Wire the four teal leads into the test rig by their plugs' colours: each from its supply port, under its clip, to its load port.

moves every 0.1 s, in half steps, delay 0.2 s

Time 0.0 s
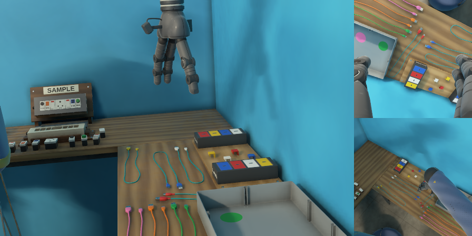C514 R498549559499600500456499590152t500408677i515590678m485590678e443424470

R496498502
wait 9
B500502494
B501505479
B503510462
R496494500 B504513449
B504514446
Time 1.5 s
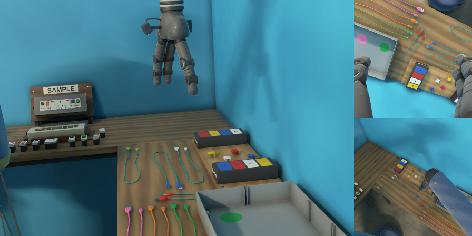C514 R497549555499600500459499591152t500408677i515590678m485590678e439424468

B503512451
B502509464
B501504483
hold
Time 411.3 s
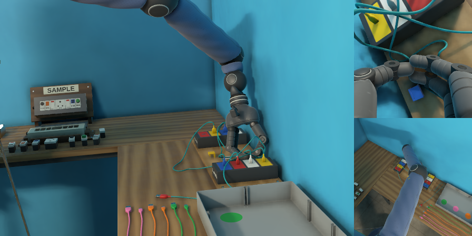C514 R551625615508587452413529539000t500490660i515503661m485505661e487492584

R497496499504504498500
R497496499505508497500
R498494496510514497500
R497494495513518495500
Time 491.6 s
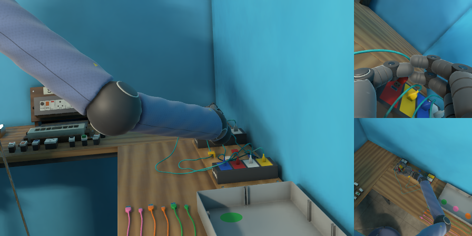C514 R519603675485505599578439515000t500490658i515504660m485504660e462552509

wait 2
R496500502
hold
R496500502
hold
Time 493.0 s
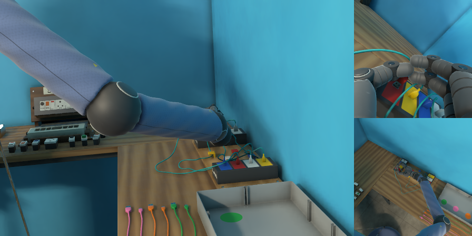C514 R519604675485505599578439515000t500490658i515504660m485504660e462552509

hold
hold
hold
hold
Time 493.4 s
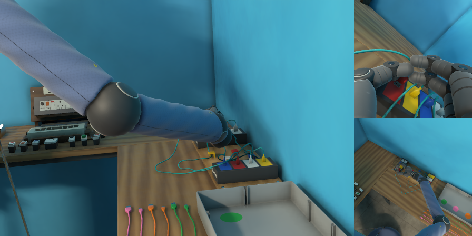C514 R519605675485505599578439515000t500490658i515504660m485504660e462553510

hold
R497502499496500500500
R497506499490500498500
R497508499487500497500
R496508502488500499500t500503498
R496510502488500499500t500504498i500497498m500495498e516482501
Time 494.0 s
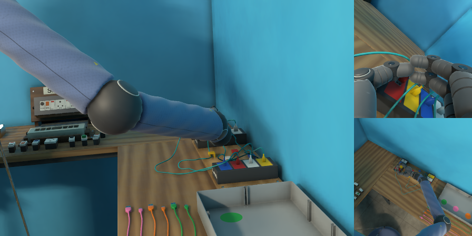C514 R519606675485509599577439517000t500490658i515504660m485505660e463551509

R496512500488500499500m500494497
R496514500490500498500t500504498i500496498
R493520499493500499500t500504497m500493496
R492526497t500505497i500495497m500492496
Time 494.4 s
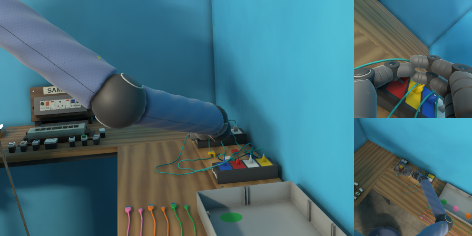C514 R519607675486517598576439522000t500491658i515504660m485507661e465548508

R492532497m500491495
R490536498i500494497
R490534498t500505497i500493496m500489494
R494536501
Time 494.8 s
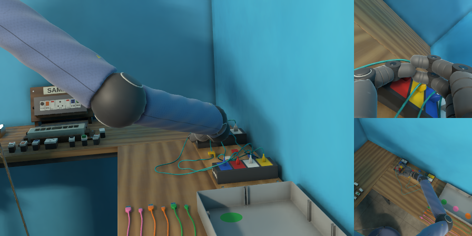C514 R518609675486519597575438523000t500493657i515505660m485510662e466548508

hold
R495534503t500504497i500491496m500485493
R492534502
R490534498
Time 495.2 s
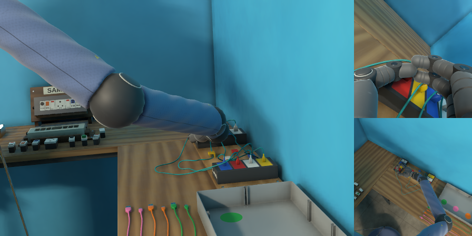C514 R518610675486519597575438522000t500495656i515506660m485512662e465548509

R493534495t500505496i500490495m500484492
R495532494
R498532496
R496532497t500506495i500488494m500483491
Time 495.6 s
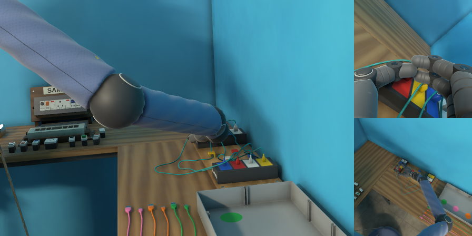C514 R518610675486519597575438522000t500495656i515506660m485512662e465548508

R496532500
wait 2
R495524498
R495514498
R495506498
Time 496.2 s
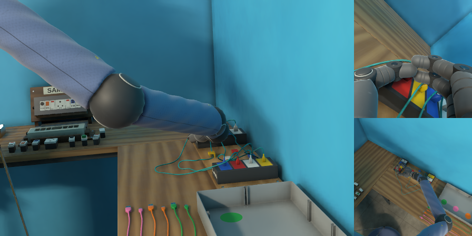C514 R518610675486519597575438523000t500495656i515506660m485512662e465548509

R493498499
R493498499
hold
Rm500485492
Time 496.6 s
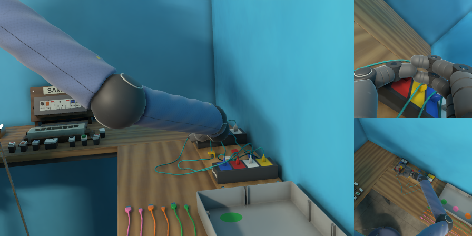C514 R518609675486520597576439523000t500494657i515505660m485510662e465548508

hold
Ri500490494m500486492
Rt500503497i500496496m500491494
Rt500494500i500506498m500501496
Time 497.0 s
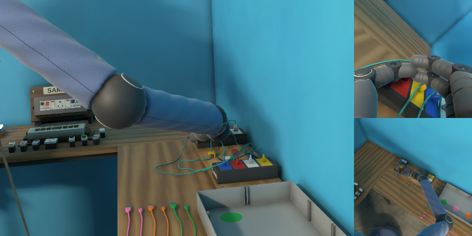C514 R518609675486519597576439523000t500494657i515505660m485509662e465548507

Rt500488502i500513500m500508498
Rt500486503i500514501m500509498
Rt500489503i500511502m500508499
Rt500496501i500504501m500506500
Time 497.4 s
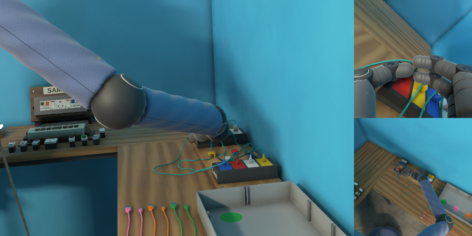C514 R517609674486519597576439523004t500487657i515512659m485513660e465548507

Ri500501500m500504500
hold
hold
R498496501
R499496498m500500501
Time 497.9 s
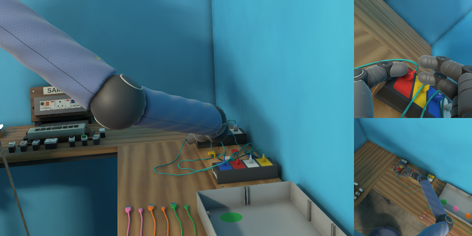C514 R517610674486519597576440523017t500480659i515518660m485520660e465548507

R499494494
R500490482m500498500
R500482473
R501470470m500498500
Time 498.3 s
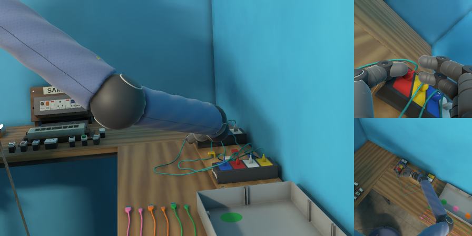C514 R517609673486519597576440523017t500480659i515518660m485520660e465548506

R502458472499498498500t500496500i500505500m500504500e509472469
R502456481491496487500t500492500i500508500m500508500
R495458491482492473500m500507500
R481456489470486455500e536432477
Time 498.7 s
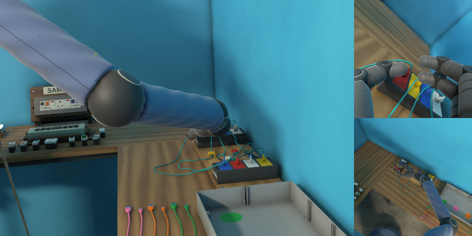C514 R518602667486521597575439524020t500478659i515520660m485521660e465545500

R470452477458478440500e544410473
R458466463454470436500e553390482
R453484457452464437500
R454506458450458442500
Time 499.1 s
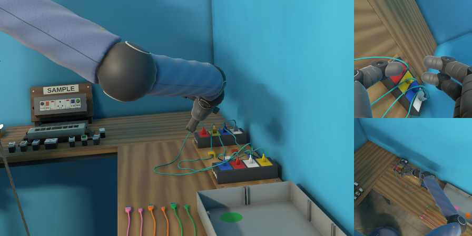C514 R514594663487547587546425547032t500472659i515526660m485526660e472530493

R456520462448452448500
R458530466449448452500
R459536469447444458500e554414592
R463542472445442463500e552420619
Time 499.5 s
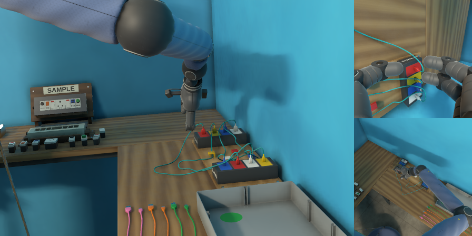C514 R505598653491578562496438578032t500472659i515526660m485526660e483508496

R466544473445440467500e545428636
R468546476446438474500
R471542479447442480500
R477532485458456488500e515458630
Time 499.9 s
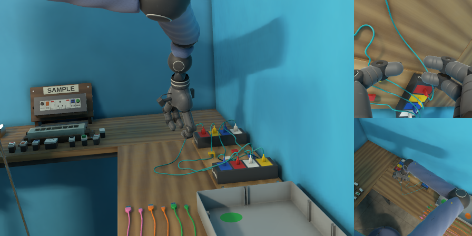C514 R498608645496596527449475582032t500472659i515526660m485526660e493493516

R484520490472472494500e508462599
R490510494485486497500e502484553
Re499500521
R496500500498500501500
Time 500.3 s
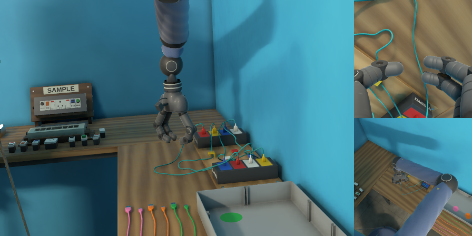C514 R494614641500600501426499567032t500472659i515526660m485526660e496483540

hold
R494502501t500507500i500496500m500496500
R486516489500494500500t500508500i500495500m500495500
R474532475500490500500i500495500m500495500
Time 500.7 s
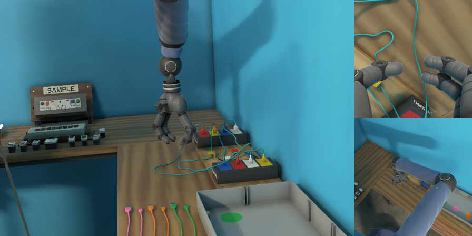C514 R494615641500600500425500567032t500472659i515526660m485526660e496483543

R467542467500488500500i500495500m500495500
R470542468500490500500t500498499i500499499m500499499
R480544479500492500500t500502497i500496498m500496498
R489542492t500499500i500499500m500499500
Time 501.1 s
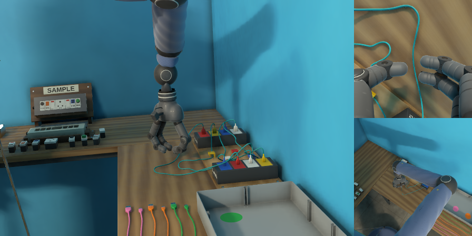C514 R489622636500600500421500561018t500480659i515520660m485520660e496486540

R496534500t500504498i500496499m500496499e497520511
R498522501t500500501i500499501m500499501
R496508502t500503499i500498499m500498499
Rt500506498i500496499m500495499
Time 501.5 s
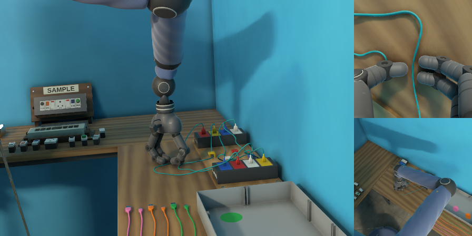C514 R487630634500600500419500559015t500481657i515518659m485518659e495492539

R498502501t500503499i500498500m500498500
hold
Rt500495503i500504503m500504503
Rm500505503
R498502501i500505503m500506503
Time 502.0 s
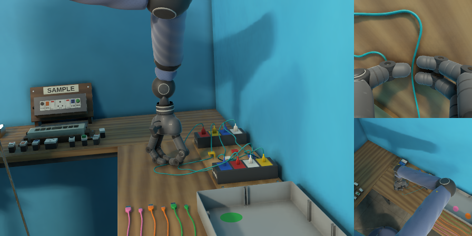C514 R487631634500600500419500559008t500485656i515515658m485514658e495492539

R496506502t500497502i500505503m500506503
Ri500505503
Rt500497502
Ri500506503m500506503
Rt500496503i500506504
Ri500506504m500506504
R496504500i500506504
R496502500t500502502i500499503m500499503
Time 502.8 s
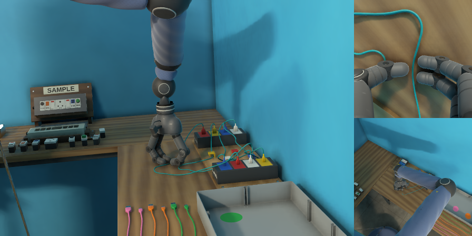C514 R487631634500600501419500559013t500482658i515517659m485518659e495492539

Rt500505501i500496501m500496501
Rt500505500i500495500m500495500
Rt500505499i500494499m500494499
Rt500504500i500495500m500494500
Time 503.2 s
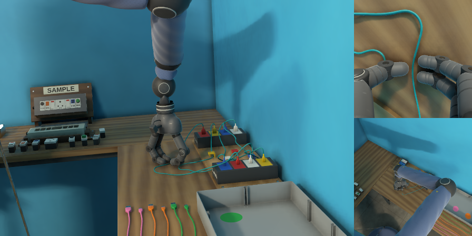C514 R487630634500600501419499559012t500482659i515517661m485517661e495492539

Ri500495500m500495500
R498502501t500503500i500496500m500495500
Rt500503500i500495500m500495500
Rt500504500i500496500m500495500
